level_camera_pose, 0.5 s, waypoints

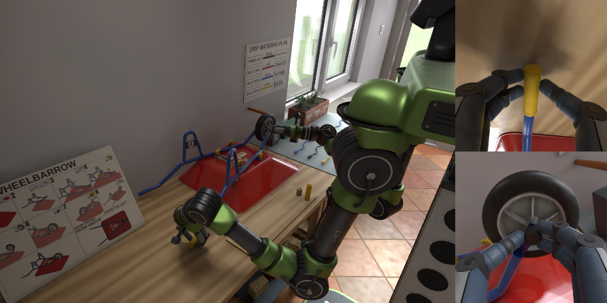R 211 552 1224, -73 20 66, 68 34 65, 12, tips 0 -15 145, 12 14 146, -12 13 146. L -99 697 685, 8 96 25, -87 -6 49, 16, tips 0 18 145, 12 -16 146, -12 -15 147. Base. Camera 730, 0 48 88, 100 -1 0
R553638556427520566568534565012t500500500i500500500m500500500 L475674421508596525413494549016t500500500i500500500m500500500 B500500500

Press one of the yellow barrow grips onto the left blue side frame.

R555638556428521566569533565000t500530482i500476488m500476488 L477674422507597524413495548000t500495498i500503499m500505498 B500501500
